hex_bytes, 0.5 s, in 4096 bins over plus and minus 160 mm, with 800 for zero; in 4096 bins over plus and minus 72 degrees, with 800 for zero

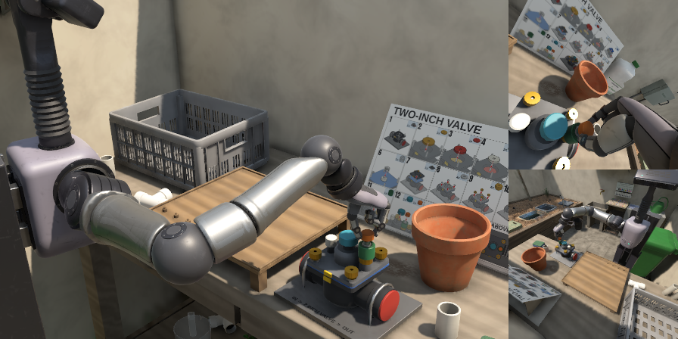R 188 585 963, 0 100 0, 97 0 25, 10, tips 12 23 104, 13 55 105, 6 38 53, -8 37 47. Base. Camera 768, -2 42 91, 100 4 0

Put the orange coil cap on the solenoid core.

8127FE845800800800FFF800800800800800800800800800800800800800800800
